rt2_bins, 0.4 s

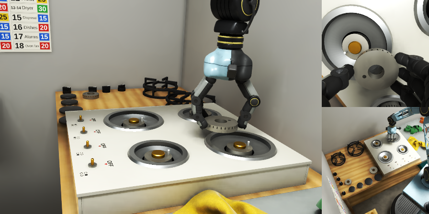R 698 -257 112, 0 0 -100, -68 74 1, 80, tips 0 -51 176, 30 44 178, 0 52 178, -30 42 178. Camera 110 -737 365, 60 74 -30, 78 -62 4

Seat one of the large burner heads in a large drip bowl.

0 135 86 123 128 129 135 145 128 128 128 128 128 128 128 128 128 128 128 128
